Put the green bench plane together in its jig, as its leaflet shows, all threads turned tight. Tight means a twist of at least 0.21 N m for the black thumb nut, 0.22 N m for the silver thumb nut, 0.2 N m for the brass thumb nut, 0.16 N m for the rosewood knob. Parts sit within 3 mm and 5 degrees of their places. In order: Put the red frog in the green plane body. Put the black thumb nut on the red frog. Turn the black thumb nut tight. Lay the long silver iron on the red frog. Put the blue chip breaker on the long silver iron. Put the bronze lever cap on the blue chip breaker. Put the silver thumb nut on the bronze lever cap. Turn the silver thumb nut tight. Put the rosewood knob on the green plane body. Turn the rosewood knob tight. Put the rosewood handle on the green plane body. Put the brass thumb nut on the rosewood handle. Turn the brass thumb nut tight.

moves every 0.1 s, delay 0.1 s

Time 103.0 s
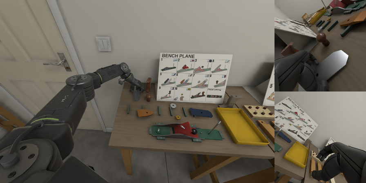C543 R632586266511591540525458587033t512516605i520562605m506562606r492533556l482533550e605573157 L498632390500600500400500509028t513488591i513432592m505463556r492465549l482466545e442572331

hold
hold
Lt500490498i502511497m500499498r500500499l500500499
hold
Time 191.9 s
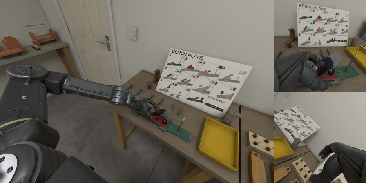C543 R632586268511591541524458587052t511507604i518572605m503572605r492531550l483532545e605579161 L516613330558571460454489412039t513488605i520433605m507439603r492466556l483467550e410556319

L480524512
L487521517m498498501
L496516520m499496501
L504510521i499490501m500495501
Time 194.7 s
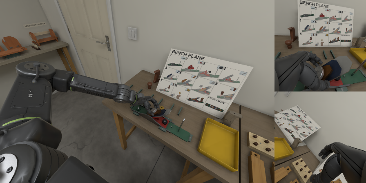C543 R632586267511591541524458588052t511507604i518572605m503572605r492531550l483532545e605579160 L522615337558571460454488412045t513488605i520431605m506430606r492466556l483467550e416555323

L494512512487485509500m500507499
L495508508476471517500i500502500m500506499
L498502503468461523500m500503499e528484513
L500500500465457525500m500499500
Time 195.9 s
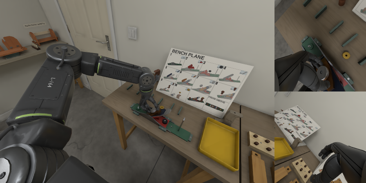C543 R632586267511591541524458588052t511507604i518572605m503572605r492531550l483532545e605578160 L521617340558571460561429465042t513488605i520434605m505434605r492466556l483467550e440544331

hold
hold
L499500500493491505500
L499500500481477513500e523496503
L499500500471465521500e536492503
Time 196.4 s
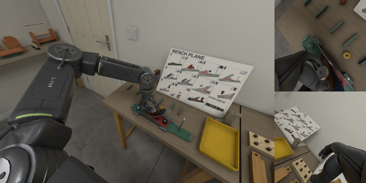C543 R632586267511591541524458587052t511507604i518572605m503572605r492531550l483532545e605578160 L521617340558571460565430471042t513488605i520434605m505434605r492466556l483467550e443544332

L500499500466459524500e541494503
L500498500472466520500
L500498499483479512500
hold
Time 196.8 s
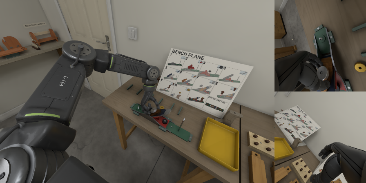C543 R632586267511591541524458588052t511507604i518572605m503572605r492531550l483532545e605578160 L521617340558571460581447525042t513488605i520434605m505434605r492466556l483467550e453544332

hold
hold
hold
L499500500t500497500i500504500m500503500
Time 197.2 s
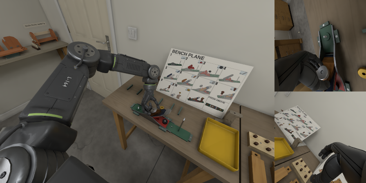C543 R632586267511591541524458587052t511507604i518572605m503572605r492531550l483532545e605579160 L521617340558571460581450530041t513488605i520434605m505434605r492466556l483467550e454544333

L499500500501501499500t500495500i500505500m500505500
Lt500495500i500505500m500505500
L499500500501502499500t500495500i500506500m500505500
L499500500501502499500t500495500i500501500m500505500
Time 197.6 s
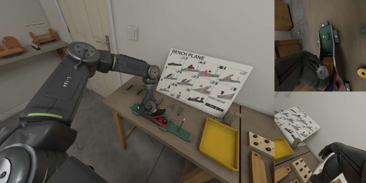C543 R632586267511591541524458587052t511507604i518572605m503572605r492531550l483532545e605579160 L521617340558571460581449529032t513483605i520439606m505439605r492466556l483467550e453544332

L499500500503503498500t500496499i500503499m500502499
L499500499511513492500t501487497i499507498m500505498r500500498l500500499
L499499499520524486500t502479493i499512497m500509496l500500498
L499499499527533481500t502477493i498512497m500511496r500500497e479487496
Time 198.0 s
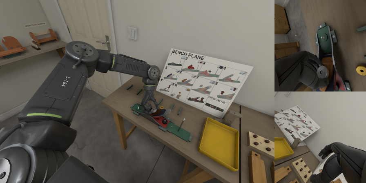C543 R632586267511591541524458587052t511507604i518572605m503572605r492531550l483532545e605578160 L521617340558571460580442513029t513482604i520440605m505440605r492466554l482467549e451542332

L499499500530536479500t502476493i498513497l500500498
L498499500530537478500t502477493m499511497r500500498l500500498
L499499500530537478500i499513497r500500498e465504495
L499499500530537479500r500500498l500499498
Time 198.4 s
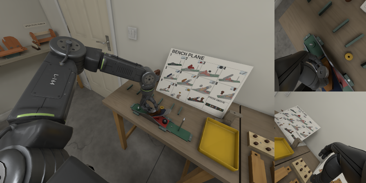C543 R632586267511591541524458587052t511507604i518572605m503572605r492531550l483532545e605578160 L521617340558571460558429459028t513481604i520440605m505441605r492467552l482467546e441540331

L499499499530537479500
L499499499530537478500r500500498l500499498e463520493
L499499499530537478500
L499499499531537478500
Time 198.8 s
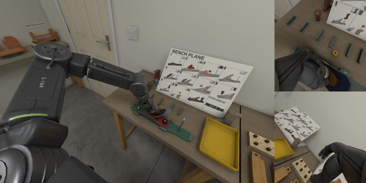C543 R632586267511591541524458587052t511507604i518572605m503572605r492531550l483532545e605578160 L521617340558571459514442420028t513481604i520440605m504441605r492467549l482466544e429545328

L499499499531537478500r500499498l500499499
L499499499531537478500
L499499499529535479500
L498499499520525485500
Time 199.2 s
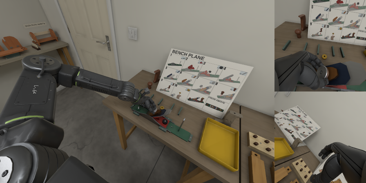C543 R632586267511591541524458588052t511507604i518572605m503572605r492531550l483532545e605578160 L521618340558571460461481410028t512481604i520440605m504441605r492466548l482465543e419552324

L498499499511513492500r499499499
L499499499
hold
hold
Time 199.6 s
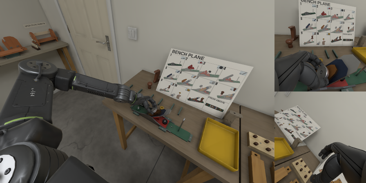C543 R632586267511591541524458588052t511507604i518572605m503572605r492531550l483532545e605579160 L521618340558571460454488412028t513481604i520440605m504441605r491465547l482465543e417554323

hold
Lt500488497i499507498m500505498
Lt500499500i500500501m500501500
Lt500501500i500499500m500499500
Lt500501500i500499500m500499500
Lt500502500i500498500m500498500
Lt500502500i500498500m500498500
Lt500505500i500496500m500495500r500500502l500502502
Lt500503500i500498500m501497500r500501503l500501502
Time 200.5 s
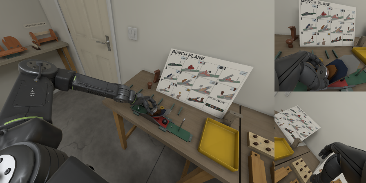C543 R632586267511591541524458587052t511507604i518572605m503572605r492531550l483532545e605579160 L521617340558571460454488412037t513485605i520436606m504436605r491465547l482465543e417554323

Lr500501506l500502504
Ll500500503
Ll500500502
Lr500500502l501500501
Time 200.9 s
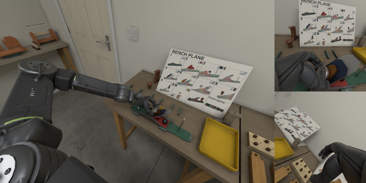C543 R632586267511591541524458588052t511507604i518572605m503572605r492531550l483532545e605578160 L521617340558571460454488412040t512487604i520435606m505434605r491466554l482466548e417554323

Lr500500502l500500501
Ll500500501
Ll500500501
Lr500500501
L499500499499499500500t500499500l501500501
L499499500494493504500
L499499500488485508500
L500499500478473516500l500501501
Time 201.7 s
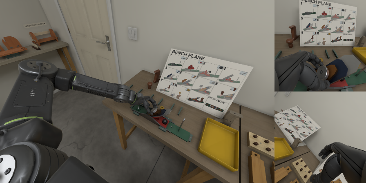C543 R632586267511591541524458588052t511507604i518572605m503572605r492531550l483532545e605578160 L521617340558571460458483411040t512487605i520435606m505434605r491466556l482466549e418553324

L500499499470463521500e526482511
L500499499464456526500
L499499499462453527500
L500499499461453528500
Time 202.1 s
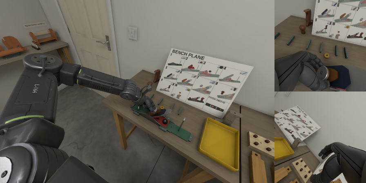C543 R632585267511591541524458587052t511507604i518572605m503572605r492531550l483532545e605578160 L521617340559570460504448415039t513486605i520435606m505434605r491466556l482467550e427547328

L500499499461453528500e547486512
L500499498461453528500
L500499498461453528500e547496509
L500499498461453528500e547495506
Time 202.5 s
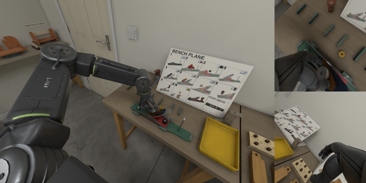C543 R632586267511591541524458588052t511507604i518572605m503572605r492531550l483532545e605578160 L521617340559571460565430471039t513486605i520435606m505434605r491466556l482467550e442544331

L500498499463455526500e545495504
L500498500473468519500
L500498500
hold
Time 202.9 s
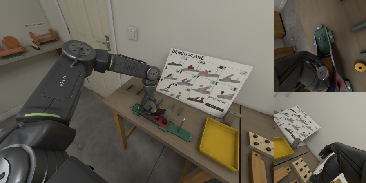C543 R632586267511591541524458588052t511507604i518572605m503572605r492531550l483532545e605578160 L521617340558571460581446522039t513486605i520435606m505434605r491466556l482467550e453543332

hold
hold
hold
Lt500495500i500506500m500505500
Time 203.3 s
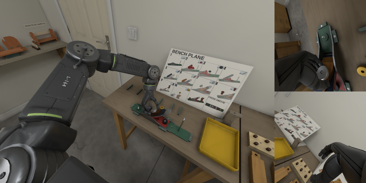C543 R632586267511591541524458587052t511507604i518572605m503572605r492531550l483532545e605578160 L521617340558571459581448525039t513486605i520435606m505434605r491466556l482467550e453543332

L499500500501501499500
Lt500495500i500507500m500505500
L499499500502501499500t500499500i500502500m500506500
Lt500496499i500504499m500502499
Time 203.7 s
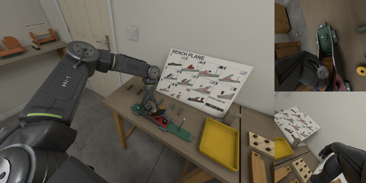C543 R632586267511591541524458587052t511507604i518572605m503572605r492531550l483532545e605578160 L521617340558571460581447524031t513483605i520439606m505440606r491466556l482467550e453543332

L499499500503503498500t501486497i499509498m500506498r500500498l500499498
L499499500510513493500t502478494i498513497m500510496l501500498
L499499500519523486500t501484496i499510497m500508497r500500497l501500498e486488497
L499499499526531482500l501500498
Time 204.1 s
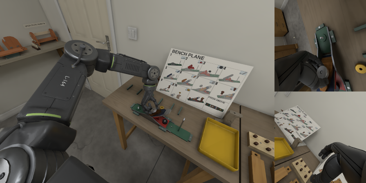C543 R632586267511591541524458587052t511507604i518572605m503572605r492531550l483532545e605578160 L521617340558571460580440509029t512481604i520440606m505440605r492466554l482467548e451542332

L499499499528535480500t502483496i499511497r500500498
L499499499529536479500t502481495i498512497m500509497r500500498l500500498e468502496
L499499500529536479500t502479494i498513497m500510497r500500498l500500498
L499499500529536479500t502478493i499514497r500500498
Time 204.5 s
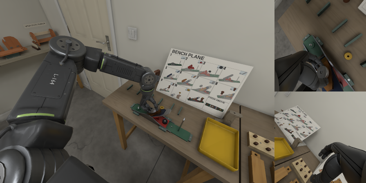C543 R632586267511591541524458588052t511507604i518572605m503572605r492531550l483532545e605578160 L521617340558571460557429458029t512481604i520440605m505440605r492466551l482467546e441540330

L499499499529535479500r500500498l500499498e463516494
L499499499529535479500t503477493r500500498
L499499500529535479500
L499499500530536479500
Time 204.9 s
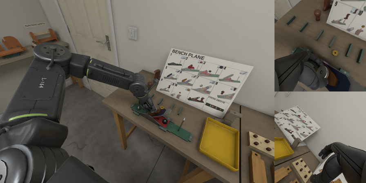C543 R632586267511591541524458588052t511507604i518572605m503572605r492531550l483532545e605578160 L521617340558571460515442420028t512481604i521440606m506440605r492466549l482466544e429545328

L499499500530536479500m499511496r500499499l500499499
L499499499529535479500
L498499499527533480500
L498499499520523486500
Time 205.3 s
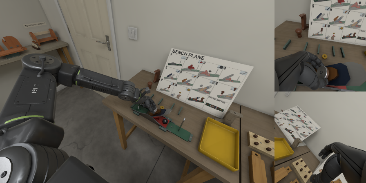C543 R632586267511591541524458588052t511507604i518572605m503572605r492531550l483532545e605578160 L521617340558571460464478409028t512481604i521441606m504440605r492465548l482465543e420551324

L498500499511513492500t504477493r500499499
hold
L499499499
hold
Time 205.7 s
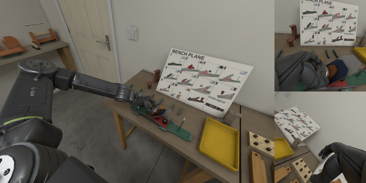C543 R632586267511591541524458588052t511507604i518572605m503572605r492531550l483532545e605578160 L521617340558571460456486411028t514481604i521440606m504441605r492465547l482465543e417553323

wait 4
L499498499
hold
hold
Lt501483495i498510497m501508497r500499500
Lt500494499i499504499m500503499r500499500
Lt500501500i500499500m500499500r500501500
Lt500501500i500499500m500499500r500501500
Lt500502500i500498500m500499500
Lt501502500i500498500m500498500
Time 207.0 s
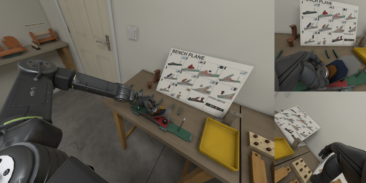C543 R632586267511591541524458587052t511507604i518572605m503572605r492531550l483532545e605578160 L521617339558571460456485411033t513483604i521438606m504438605r492465547l482465543e417553323

Lt500505500i500495500m500495500r500500501l500501501
Lt500504500i499496500m501495500r500502502l500501503
Li499498500m501498500r500501505
Ll501501505
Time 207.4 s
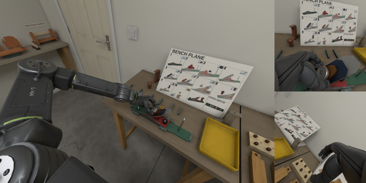C543 R632586267511591541524458587052t511507604i518572605m503572605r492531550l483532545e605578160 L521617340558571460456485411041t513487604i521434606m505433605r492466550l482466545e417553323

Lr500500503
Lr500500502
Lr500500502
Ll500500501
Lr500500502
hold
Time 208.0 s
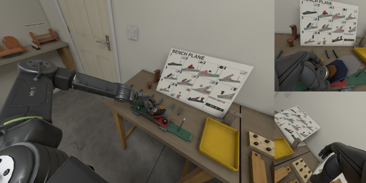C543 R632586267511591541524458588052t511507604i518572605m503572605r492531550l483532545e605578160 L521617340558571460456485411041t513488604i520434606m505434605r492466555l482467550e417553323

hold
L499499499494493504500t499499500i500501500m500501500
L499499499488485509500e508492504
L500499500478472516500
L500499500470463521500
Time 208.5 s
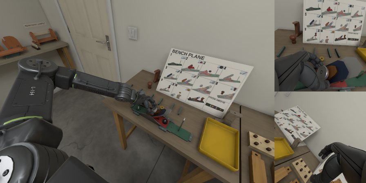C543 R632586267511591541524458587052t511507604i518572605m503572605r492531550l483532545e605578160 L521617340558571460477467408039t512487604i520435606m505435605r492466555l482467550e420551324

L500500500465456525500e538479514
L499499499463454527500
L499499498462454528500
L499499498461454528500e546487511
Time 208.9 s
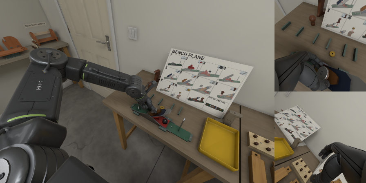C543 R632586267511591541524458587052t511507604i518572605m503572605r492531550l483532545e605578160 L521617340559571460529436429039t512487604i520435606m505435605r492466555l482467550e431545329

L500499498461454527500
L500499499461453527500
L500499499462453527500e543499506
L500499499464456526500e542499504
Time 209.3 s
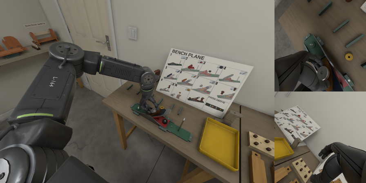C543 R632586267511591541524458587052t511507604i518572605m503572605r492531550l483532545e605578160 L520617340559571460574433490039t512487604i520435606m505435605r492466555l482467550e445544332

L501498499474469518500
L500498500486484510500
hold
hold
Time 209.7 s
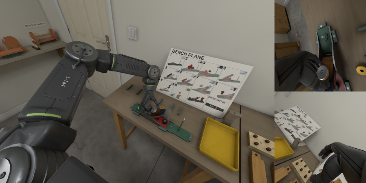C543 R632586267511591541524458587052t511507604i518572605m503572605r492531550l483532545e605578160 L521617340558571460581448525039t512487604i520435606m505435605r492466555l482467550e453544332

hold
L499500499
Lt500495500i500506500m500505500
L499500499501500499500
L499500500501501499500i500506500m500506500
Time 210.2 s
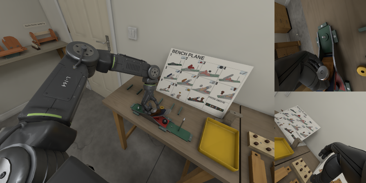C543 R632586267511591541524458587052t511507604i518572605m503572605r492531550l483532545e605578160 L521617340558571460581448525033t512483604i521438606m505438606r492466555l482467550e453544332

L499499500t500496500i499501500m500506500
L499499500501501499500i499505499m500502499
L499499500501501499500t501487497i499509498m500506497r500500498l500500499
L499499500506507495500t502483495i499511497m500508496l500500498
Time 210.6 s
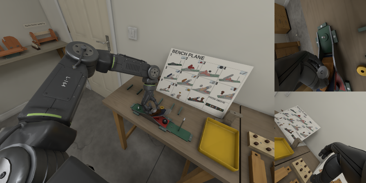C543 R632586267511591541524458587052t511507604i518572605m503572605r492531550l483532545e605578160 L521617340558571460581447523030t512482605i520439606m505440605r492466555l482467550e452544332

L499499500515518489500t502484496r500500497e490491498
L499499500523528484500t501483496i499512498m500509498l501500498
L499499500528534481500t501481495i498513497m500510497r500500498l501500498
L499499500529536480500t502478494i498514497m500511497r500500498
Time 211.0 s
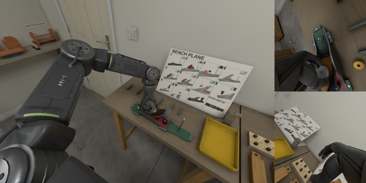C543 R632586267511591541524458587052t511507604i518572605m503572605r492531550l483532545e605578160 L521617340558571460576435497029t512481604i521440606m505441605r492466552l483467547e447540332

L499499499529536479500t502476493i498514496m500512496r500500498l500500498e467500495
L499499499529536479500m500511496r500500498l500500498
L499499499529535479500r500500498
L499499499529535479500r499499498l500499498e464514493
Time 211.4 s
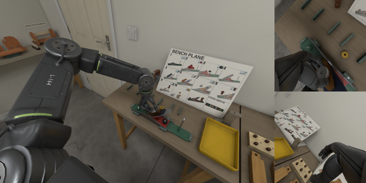C543 R632586267511591541524458588052t511507604i518572605m503572605r492531550l483532545e605578160 L521617340558571460548430446028t512481604i521441606m505441605r492467550l482467545e437541330

L499499499529535479500e462523492
L499498499529536479500
L499498499529536479500
L499499499529535479500t503476492r500499499l500499499
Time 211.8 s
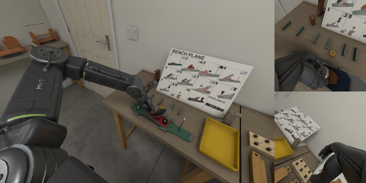C543 R632586267511591541524458588052t511507604i518572605m503572605r492531550l483532545e605578160 L521617340558571460503449414028t512481604i521441606m505441605r491466548l482466543e425548326

L499499499529535479500
L499499499524529483500
L499499499516518489500
hold
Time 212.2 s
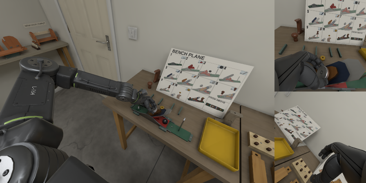C543 R632586267511591541524458588052t511507604i518572605m503572605r492531550l483532545e605578160 L521617340558571460459483411028t511481604i521441606m505441605r492465547l482465543e418553323

hold
hold
L499499499
Lt503482495i498511497m500509497r500499500
Lt501494499i499504499m500503499
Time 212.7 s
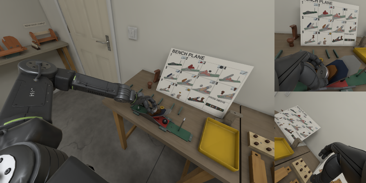C543 R632586267511591541524458588052t511507604i518572605m503572605r492531550l483532545e605578160 L521617340558571460457485411029t512482604i521440606m505440605r492464547l482465543e417554323

Lt500501500i500499500m500499500r500501500
Lt500501500i500499500m500499500r500501500
Lt500502500i500499500m500498500
Lt500502500i500498500m500498500
L499499499t500505500i500495500m500495500r500500501l500500501
Lt501504500i499496500l500501501
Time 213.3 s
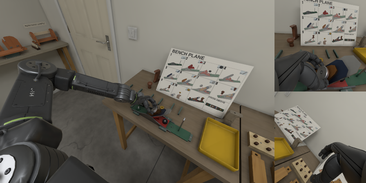C543 R632586267511591541524458587052t511507604i518572605m503572605r492531550l483532545e605578160 L521617340558571460457485411036t511485604i521436606m505436606r492465548l482465543e417554323

Lm500498500r500501505l500501503
Li499500500r500501504l501502505
hold
Lr500500502l500500503
